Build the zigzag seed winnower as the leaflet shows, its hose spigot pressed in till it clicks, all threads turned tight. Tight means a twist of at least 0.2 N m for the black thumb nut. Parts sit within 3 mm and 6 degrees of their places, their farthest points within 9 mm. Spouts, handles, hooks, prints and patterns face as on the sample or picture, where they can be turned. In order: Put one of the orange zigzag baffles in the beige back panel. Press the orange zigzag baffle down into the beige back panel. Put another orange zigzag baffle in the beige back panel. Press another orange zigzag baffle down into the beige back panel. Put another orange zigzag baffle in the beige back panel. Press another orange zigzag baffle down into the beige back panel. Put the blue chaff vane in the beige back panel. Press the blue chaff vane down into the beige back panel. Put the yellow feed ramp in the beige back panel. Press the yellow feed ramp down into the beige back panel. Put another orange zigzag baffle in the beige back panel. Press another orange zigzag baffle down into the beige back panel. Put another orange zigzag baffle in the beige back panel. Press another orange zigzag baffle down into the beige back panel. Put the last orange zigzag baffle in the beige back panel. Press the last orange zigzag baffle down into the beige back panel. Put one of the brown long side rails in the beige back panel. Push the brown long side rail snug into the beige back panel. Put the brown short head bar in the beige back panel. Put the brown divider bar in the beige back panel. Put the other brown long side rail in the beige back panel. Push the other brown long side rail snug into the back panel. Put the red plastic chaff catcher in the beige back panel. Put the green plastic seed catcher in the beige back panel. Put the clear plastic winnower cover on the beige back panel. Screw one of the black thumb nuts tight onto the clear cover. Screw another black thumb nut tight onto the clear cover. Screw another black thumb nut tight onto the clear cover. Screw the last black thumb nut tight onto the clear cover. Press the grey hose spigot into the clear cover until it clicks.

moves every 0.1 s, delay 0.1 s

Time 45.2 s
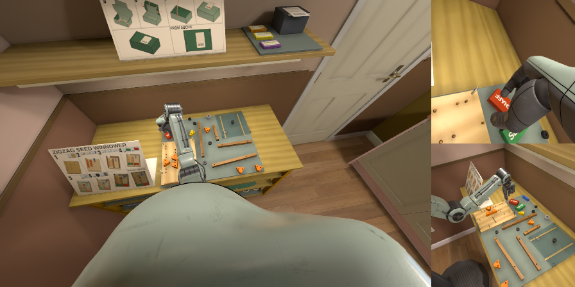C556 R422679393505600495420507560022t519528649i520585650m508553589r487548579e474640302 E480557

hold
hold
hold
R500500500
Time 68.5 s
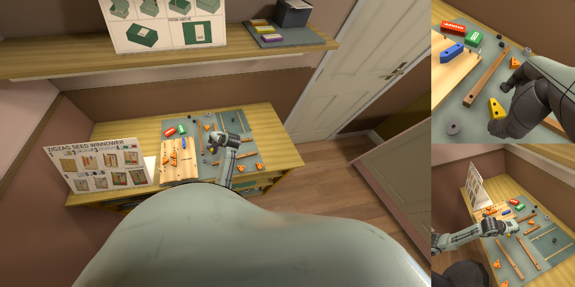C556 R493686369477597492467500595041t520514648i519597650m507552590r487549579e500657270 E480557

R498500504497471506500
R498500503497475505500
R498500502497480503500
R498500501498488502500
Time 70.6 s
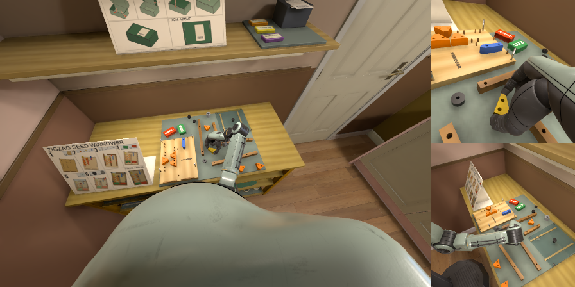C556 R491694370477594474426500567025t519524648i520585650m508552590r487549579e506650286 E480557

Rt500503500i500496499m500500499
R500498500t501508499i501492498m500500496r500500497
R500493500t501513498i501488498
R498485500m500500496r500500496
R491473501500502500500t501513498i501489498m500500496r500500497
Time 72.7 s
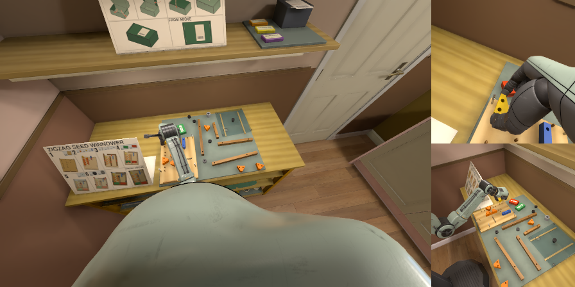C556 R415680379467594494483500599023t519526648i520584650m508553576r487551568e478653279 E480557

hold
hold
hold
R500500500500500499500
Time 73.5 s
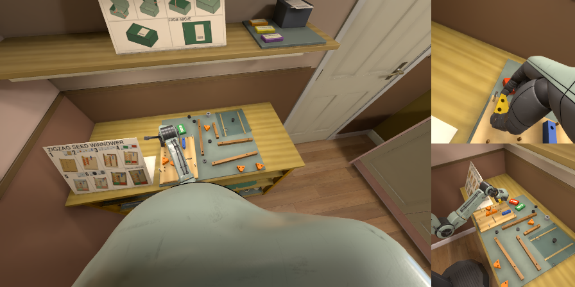C556 R415684379468595494482500598023t519526648i520584650m508553576r487551568e478653278 E480557

R500510500
R500508500
R500508500
R500506500
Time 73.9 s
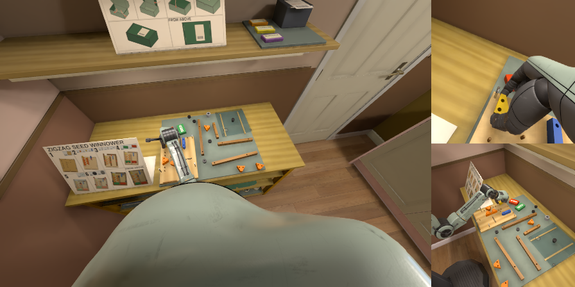C556 R415687379468595494482500598023t520526648i520583650m508553576r487551568e478653277 E480557

R500506500
hold
hold
hold
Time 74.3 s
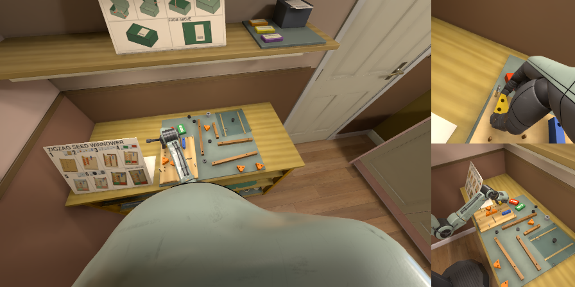C556 R415688379468595494482500598024t520526648i520583650m508553576r487551568e478653277 E480557

hold
R500501500t499509498i501491498m500501499r500501500
R500499500499500500500t500503500i501497500m500501500
R500494500t500499500i500501500m500499500r500499500
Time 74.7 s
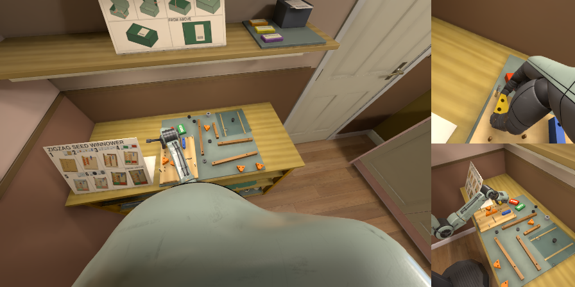C556 R415688379468595493482501598024t520525648i520584650m508554576r487551568e478653277 E480557

R500488500m500499501r500499500
R501479498500499499500
R502476495499497498500t501499500i500501500
R504482489496492496500t500497500i500504500m500500504r500499503
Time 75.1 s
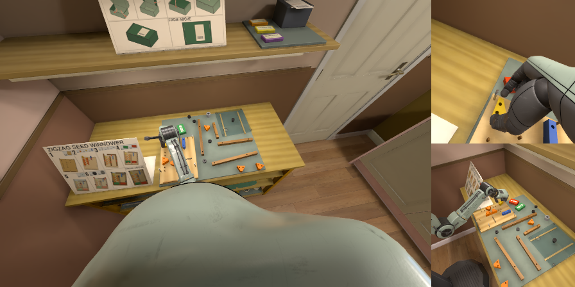C556 R416681378469595492481502598026t520524649i520585650m508553577r487550568e478653279 E480557

R506490484495487493500t500494500i500508500m500500507r500499506
R507498484495487493500t500496500m500499508r500498509
R506503487496490495500m500500507r500499507
R503508492497494497500t500499500m500500506r500499505
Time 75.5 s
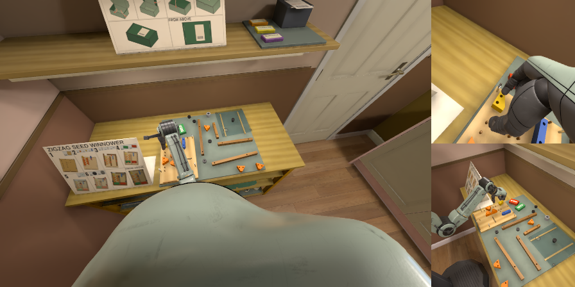C556 R419679371480596482465510593034t520519649i520592650m508552585r487548576e478652281 E480557

R501511497r500500503
R500512500
R500511500m500500501
R500511500
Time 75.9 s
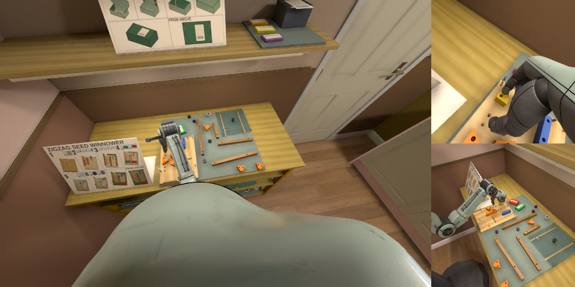C556 R419683370482596480463512592034t520519649i520592650m508552589r487548579e478652280 E480557

R500513499
R500514499i499502501
R501517498i499504501
R501518498
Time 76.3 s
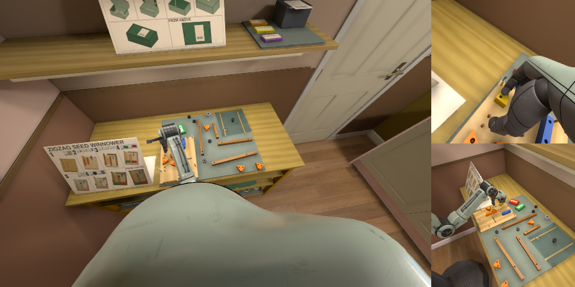C556 R418685372480597483463509592032t520519649i520588649m508552589r487548579e478653280 E480557

R501516497i498507501
R501507497i498508501
R501498497i498509502
R500497499i498508501
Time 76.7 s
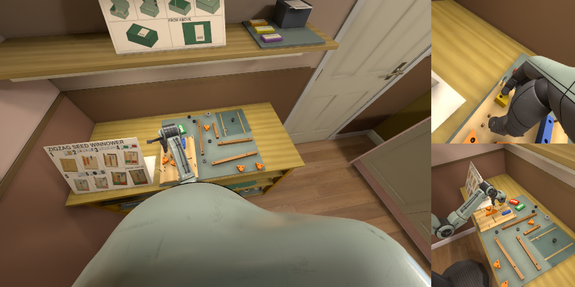C556 R419684370481597482463510592035t520519649i520593650m508552589r487548579e478653280 E480557

R500498500
hold
hold
R500494500t500502500i501499500
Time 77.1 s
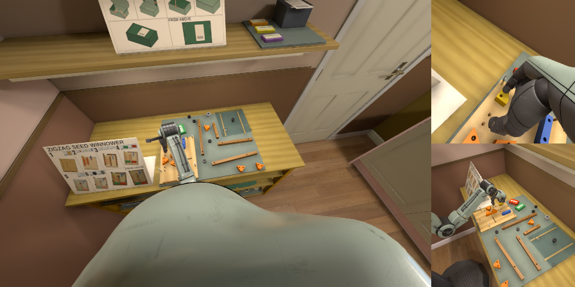C556 R419683370482596480463512592037t520519649i518598650m508552589r487548579e478652280 E480557

R501488502500501500500t500505500i501494500
R508484506501505499500i501491499
R516482510501510498500i500495499
R526487517502516498500t500503500i500495500
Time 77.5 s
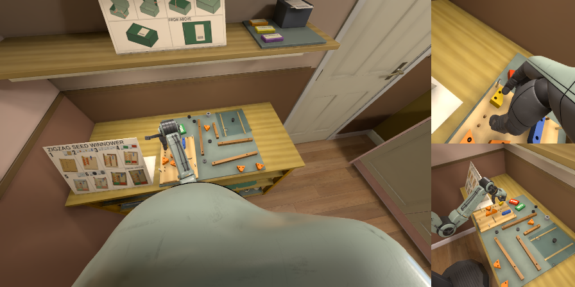C556 R423677372482597483471511595029t520523649i519591650m508552589r487548579e478652282 E480557

R535495524503522497500t499500500i500499500
R541500528502526496500t500504499i501494499m500500498r500500499
R543500530502528495500t500501500i500498500m500501500r500500501
R544501531502529494500t500501500i500498500m500500501r500500501
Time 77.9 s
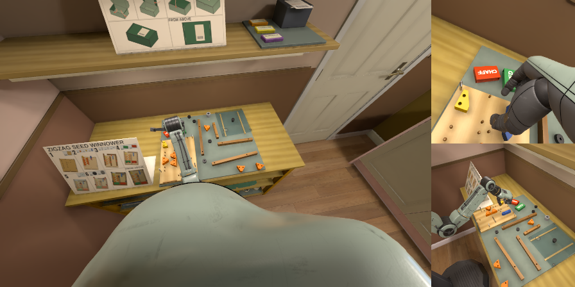C556 R440676384482598493508509599024t520526648i520587649m508552588r487548579e479651284 E480557

R544500531502529494500t500505500i500495500m500500499r500500498
R543500531501529494500t500499500i500501500m500500501r499500500
R544500532500529493500t500504500i500496500m500500499r500500499
R544500532500529493500t500497500i500502500m500500501r500500501
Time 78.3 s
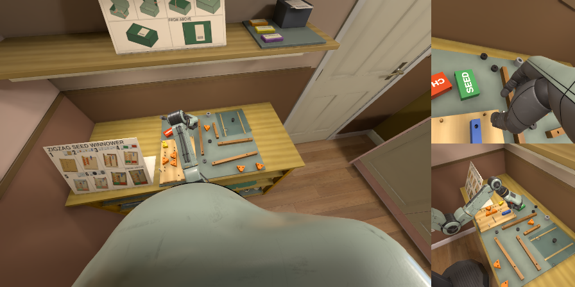C556 R459676398489599500550506586023t520527648i520586650m508552589r486548579e479647293 E480557

R543500532500529494500
R541500531499528494500r500500501
R538500529498526494500i499501500
R531501523498521495500
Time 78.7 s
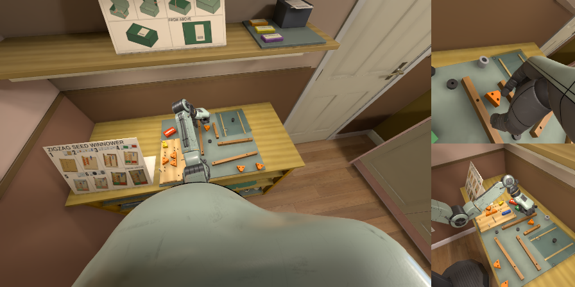C556 R478676412497600501582502558025t520525648i520587650m508552589r487548580e478636308 E480557

R522504517499515497500
R513512509500508498500
R505519503500503499500
R501519500
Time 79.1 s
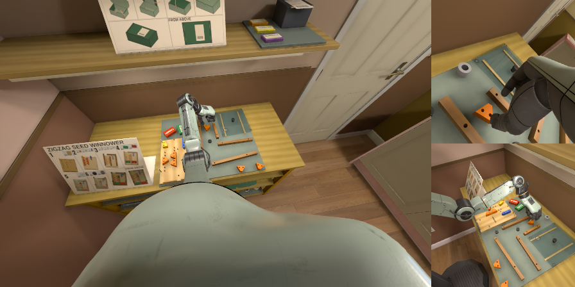C556 R485681416500600500589500545025t520525648i519587650m508552589r487548580e478630315 E480557

R500515500
R500509500
hold
hold
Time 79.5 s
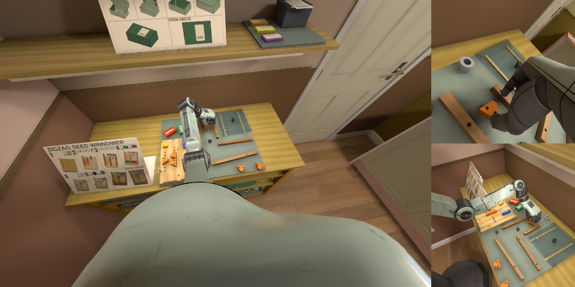C556 R485685416500600500589500545025t520525648i519587650m508552589r487548580e478630315 E480557

R498502499
R497505498501501500500
R498510499
R500512500
R500512500
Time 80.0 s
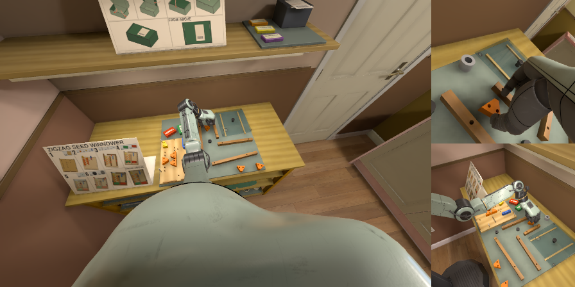C556 R484688416500600500590500545025t520525648i519587650m508552589r487548580e478631315 E480557

R500511500
R500508500
R500505500
hold
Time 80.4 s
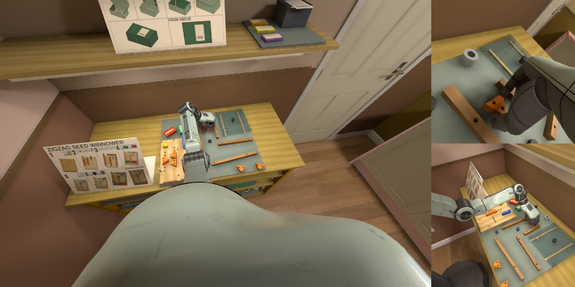C556 R484692416500600501590500545025t520525648i519587650m508552589r487548580e478631315 E480557

hold
hold
Rt500503500i500498500
Rt500504500i500496500
hold
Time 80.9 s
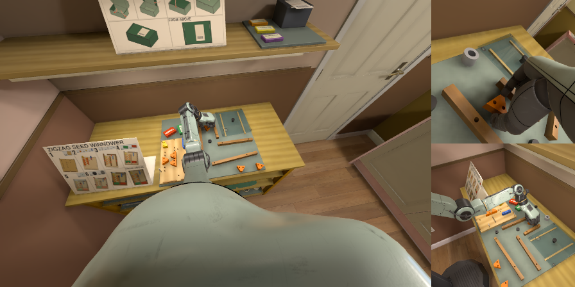C556 R484693416500600501590500545022t520528648i520586650m508552589r487548580e478631315 E480557

Rt500503500i501496500
Rt500503500i501496500
Ri500496500
Rt500503500i500496500
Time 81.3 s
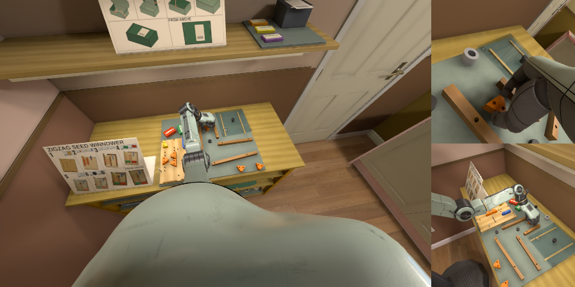C556 R484693416500600501590500545017t520531648i520582650m508552589r487548580e478631314 E480557

Rt500501500i500498500
Rt500506499i501494499m500500498r500500497
Rt500511497i501490497m500500496r500500496
Ri501489497
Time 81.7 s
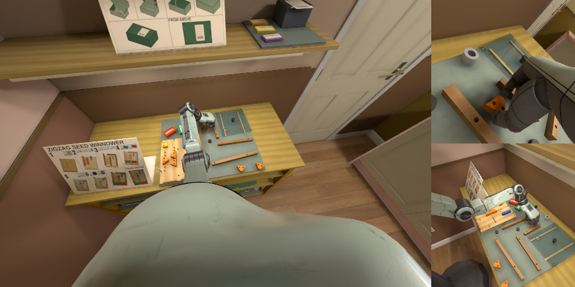C556 R484693416500600501590500545016t520532648i521580650m508552587r487548577e478631315 E480557

Rt501513497i501488497m500500496r500500496
Rm500500496
Rm500500496r500500497
Rm500500496r500501497
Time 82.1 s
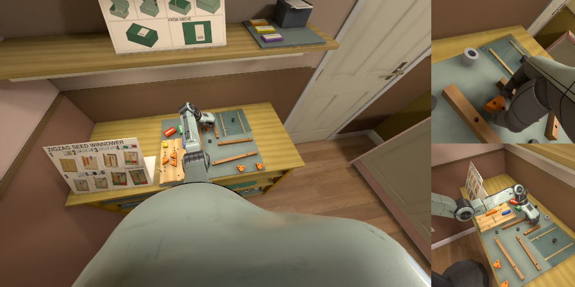C556 R484693416500600501590500545015t519532648i520580650m508552582r487548573e478631315 E480557

R500497500
R500491500i502488497m500500496r500501497
R499480499500499500500
R498469498500497500500m500501497r500501497
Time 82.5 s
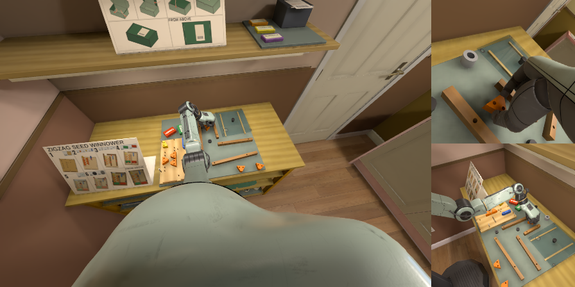C556 R484688416500600501589500545015t519532648i520580650m508552578r487550570e478631314 E480557

R495465495500491500500
R490468491499484500500
R485478487499478499500m500501499r500501499
R482489485500473500500
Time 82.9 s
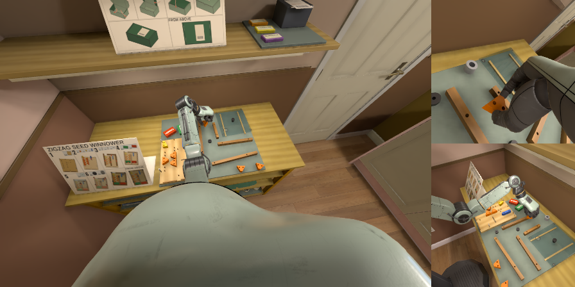C556 R479675413500600500577500564015t519532648i520580650m508554576r487551568e478637308 E480557

R480497483500469500500
R480499482500468500500
R480500482500469500500
R480501483500469501500
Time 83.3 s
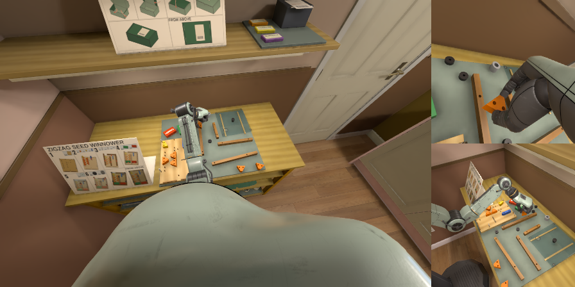C556 R471674405501600501539499592016t519532648i520580650m508554575r486551567e481645296 E480557

R479501483500469501500
R480501483499469501500
R480501483499469501500
R480501483500469501500
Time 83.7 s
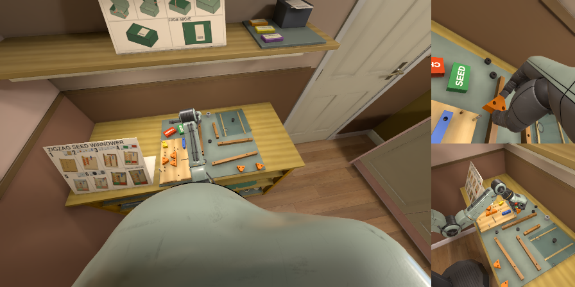C556 R462674397500600501493500600016t519532648i520580650m508554575r486551567e484649290 E480557

R479501483500468501500
R479501483499468500500
R480501483499469500500
R480501483499469501500
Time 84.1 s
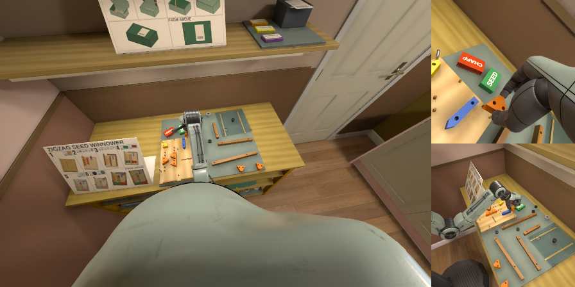C556 R453674390501600501448500585016t519532648i520580650m508554575r486551567e486650288 E480557

R480501483499469501500
R479500483499469501500
R479500483499469501500
R480501483499469501500
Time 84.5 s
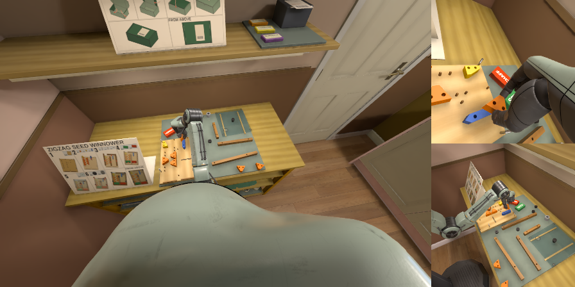C556 R443674382500600501414499552016t519532648i520580650m508554575r486551567e485648292 E480557

R480501483499469500500
R479500483499468500500
R480500484498470500500
R482500485498473500500
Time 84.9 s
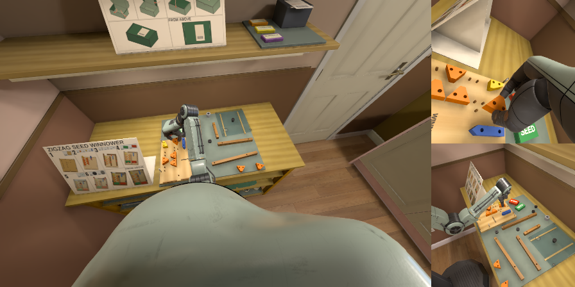C556 R435674375500600501400500507016t519532648i520580650m508554575r486551567e482644298 E480557

R486503488499478501500
R490507492499486501500
R495511496499493500500
R499513499
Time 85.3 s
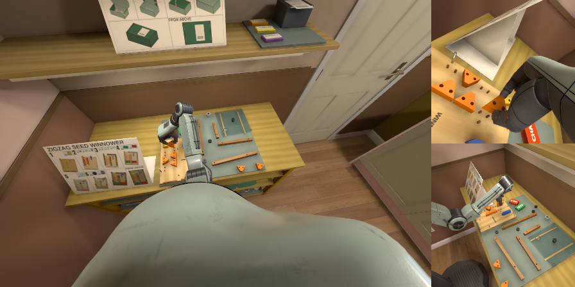C556 R430677371499600500401499484016t519532648i520580650m508554575r486551567e480642301 E480557

R500511500
hold
hold
hold
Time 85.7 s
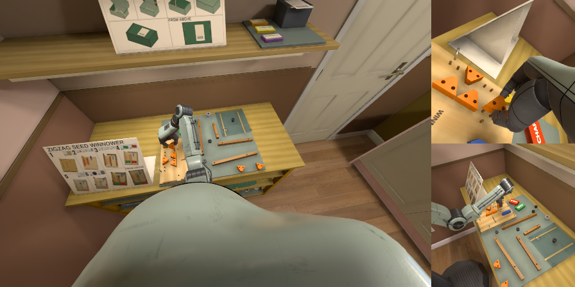C556 R430679371500600500401499483016t519532648i520580650m508554575r486551567e480642300 E480557

R501502501499502500500
R503504502498503499500
R502508502
R501510501
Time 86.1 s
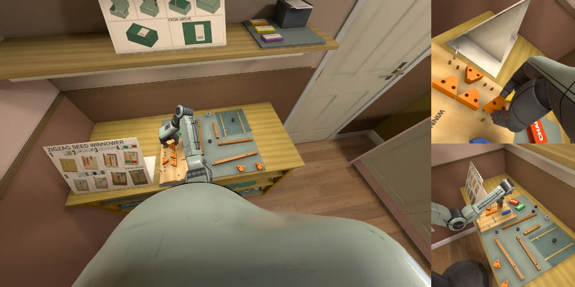C556 R431681372500600498401500486016t519532648i520580650m508554575r486551567e480642301 E480557

R500511499
R499509499
R499508499
R500508500
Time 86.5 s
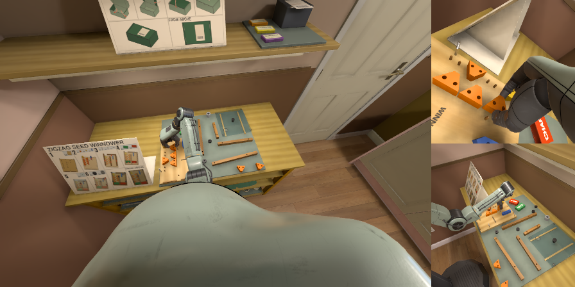C556 R430686371500600498401500486016t519532648i520580650m508554575r486551567e480643300 E480557

R500506500
R500505500
R500504500t502511498
hold
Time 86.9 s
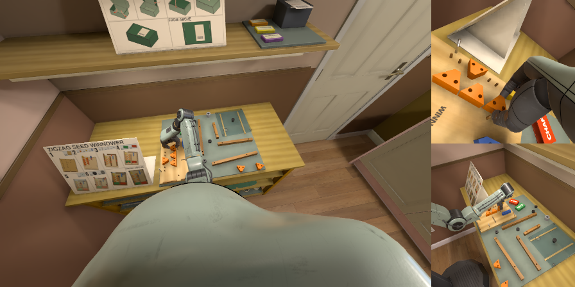C556 R430687372500600498401500486016t519532648i520580650m508554575r486551567e480643300 E480557

hold
hold
R500500500t501509498i501491498
R500498500t500503499i500497499
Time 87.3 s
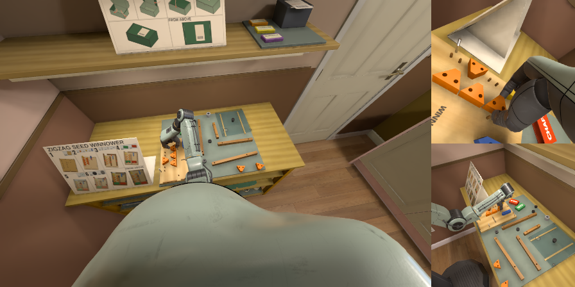C556 R430687371500600498401500486016t520532648i520580650m508554575r486551567e480643300 E480557

R501494500500500499500t500499500i500501500
R502488500
R509480500501500497500t500499500
R517479501502500494500t500498500i500501500m500500501r500499501
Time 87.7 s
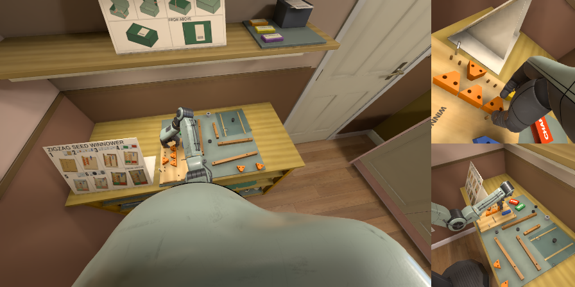C556 R432682371503600499401503486017t520531648i520582650m508554575r486551567e480643300 E480557

R519488501502500493500t500494500i499506500m500499506r500498506
R516499501502500493500t500494500m500498509r500497508
R509507500t500495500m500498509r500498508
R503511500i500502500m500500507r500499506
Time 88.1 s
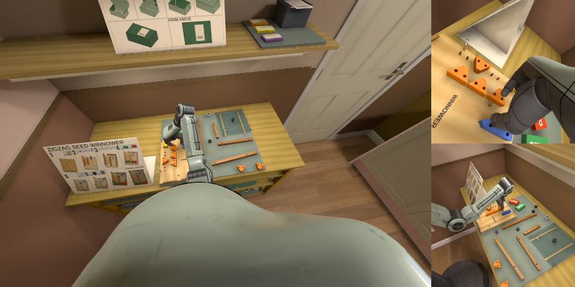C556 R439680372511599502402511486025t519525648i519587650m508552584r487548575e481643300 E480557

R501514500m500500503r500500504
R500515500m500500503
R500515500
R501518500m500500502r500500501
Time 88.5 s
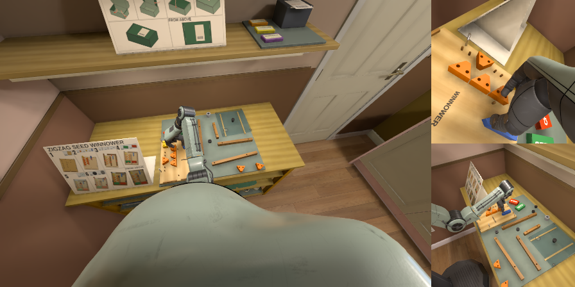C556 R439684373510599502401510486025t519524648i520586649m508552588r487548579e481643300 E480557

R501519500
R502517500499500497500i499504502
R503507500i499506503
R503498500i499507503
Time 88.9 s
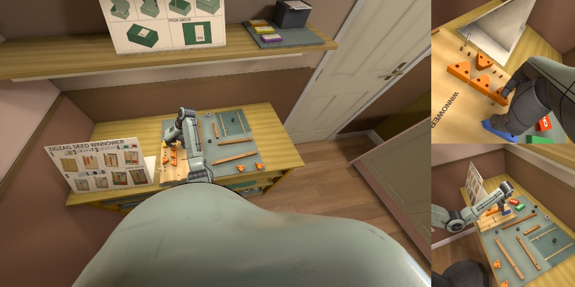C556 R439684373509600501401509486025t519524648i520586649m508552589r487548580e481643300 E480557

R501498500
Ri499504501
hold
Ri500502500
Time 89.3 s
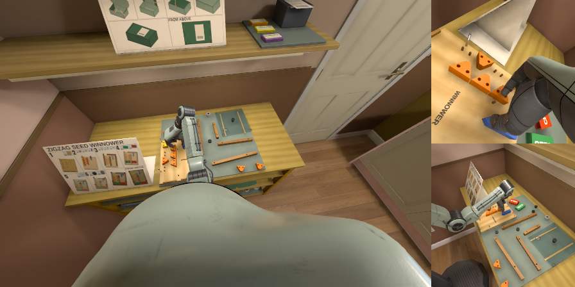C556 R439683372511599501402511486027t519524648i519590651m508552589r487548580e481643300 E480557

R500500500i500501499
R500495500t500497500i500504499
R502490499500501500500t500495500i500506499
R509487497500505500500i500502499
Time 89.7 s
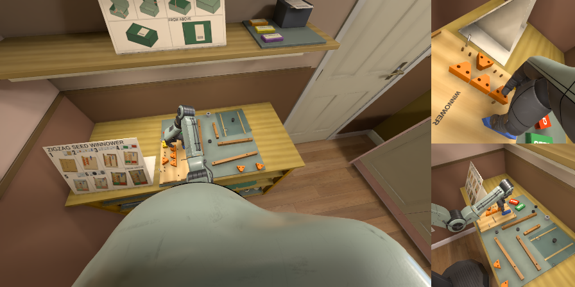C556 R440681372512599501402512487032t519522648i519594650m508552589r487548580e481643299 E480557

R518489494500510500500
R531494490500516501500i500498500
R543499485500521502500
R550500482500525502500
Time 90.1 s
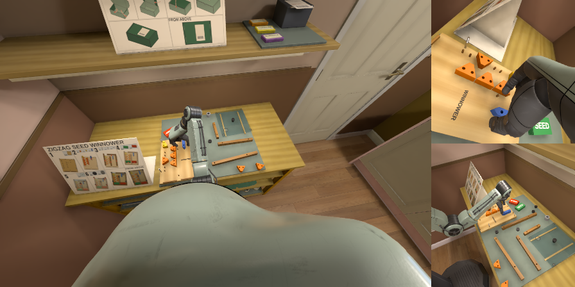C556 R453678367510600499401510509034t519520648i519593650m508552589r487548580e488649290 E480557

R553500481500527502500
R554501482500527501500
R554501482500527501500
R554501481500527501500
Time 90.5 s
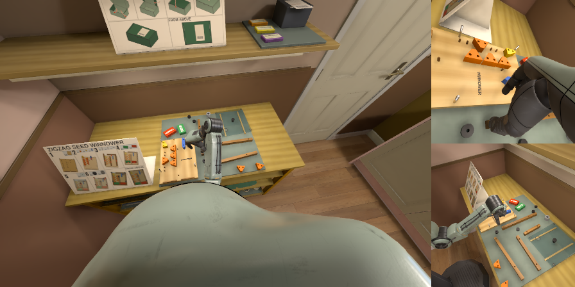C556 R476678359505600496413507549034t519519648i519593650m508552589r487548580e496656273 E480557

R554501481501527501500
R554500481501527500500
R554500482501527500500
R554501482501527500500
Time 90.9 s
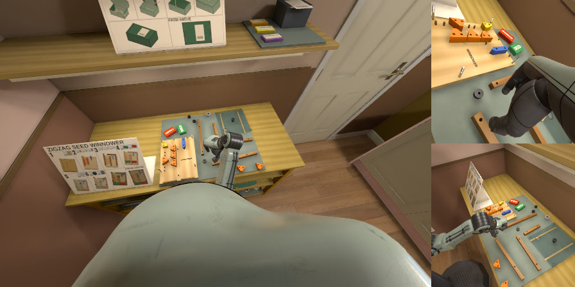C556 R499678351502600497440503580034t519519648i519593650m508552589r487548580e498659258 E480557

R554501481501528500500
R554501481501528500500
R553502481501527499500
R549508483501524499500
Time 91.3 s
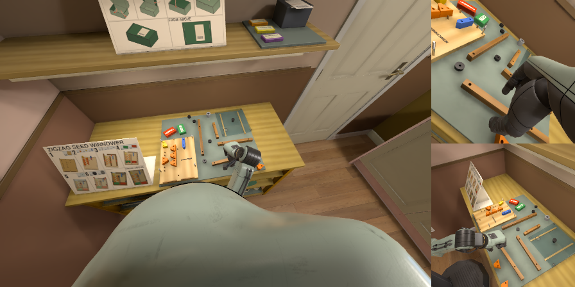C556 R523678342499600499478501598034t519519648i519593650m508552589r487548580e496660249 E480557

R543513486501521499500
R531515490500516499500
R519513494500510498500
R509508497500505498500
